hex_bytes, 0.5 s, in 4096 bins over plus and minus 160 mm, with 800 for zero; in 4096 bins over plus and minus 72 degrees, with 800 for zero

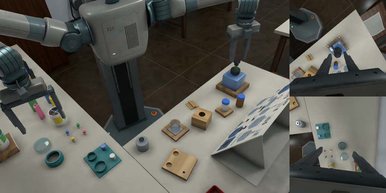R -430 574 544, 0 100 0, -90 0 -44, 128. L 377 641 933, 0 100 0, 98 0 22, 50. Base. Camera 833, -7 67 74, 99 11 0

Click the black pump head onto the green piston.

80080080080080080000090876552E8008008006F3800800800
